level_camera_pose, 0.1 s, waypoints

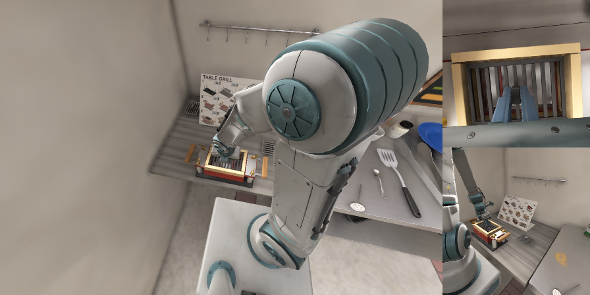R 24 596 355, 5 96 26, 98 1 -21, 12. Base. Camera 719, 0 82 57, 100 0 0
R506649339505596526598501479012 B500500500

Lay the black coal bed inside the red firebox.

R507657339505597525597501477000
